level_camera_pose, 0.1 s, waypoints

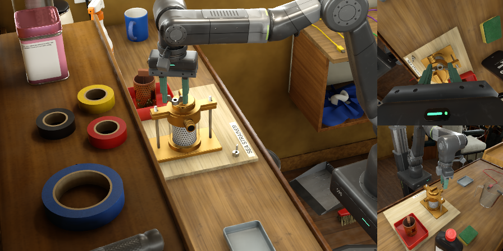R -56 853 1274, 0 100 0, -99 0 12, 38. Base. Camera 1959, -2 59 80, 100 3 0
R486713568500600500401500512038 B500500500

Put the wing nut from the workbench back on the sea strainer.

R477714574500600500400500503029
